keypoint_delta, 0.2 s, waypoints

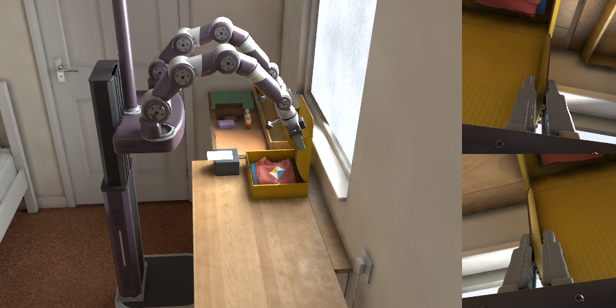R 280 958 1664, 39 92 7, -8 -5 100, 13. L 261 956 1927, 40 92 -2, -5 4 100, 13. Base. Camera 1209, 0 51 86, 100 0 0

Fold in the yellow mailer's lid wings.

R501499512494502496502502487 L503499489492502504499502513
